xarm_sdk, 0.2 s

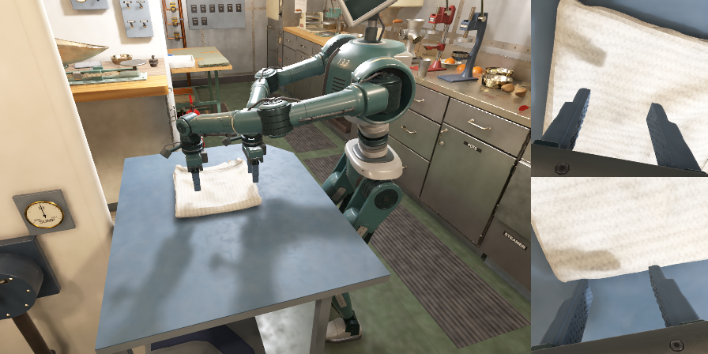R 409 114 903, -1 0 -100, 24 -97 0, 56. L 601 159 904, 1 0 -100, 24 -97 1, 56. Base. Camera 405 1092 1490, -3 -85 -52, -100 4 0
right.set_servo_cartesian([409.1, 114.3, 903.4, 179.9, 0.4, 14.0])
right.set_gripper_position(435)
left.set_servo_cartesian([600.9, 159.5, 903.8, 179.7, -0.3, 14.0])
left.set_gripper_position(435)
base.move(0.0, 0.0, 0.0)

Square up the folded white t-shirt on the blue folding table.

right.set_servo_cartesian([409.5, 113.5, 903.2, 180.0, 0.5, 14.0])
left.set_servo_cartesian([601.3, 158.8, 903.6, 179.8, -0.2, 14.0])
base.move(-4.3, 16.8, 0.0)
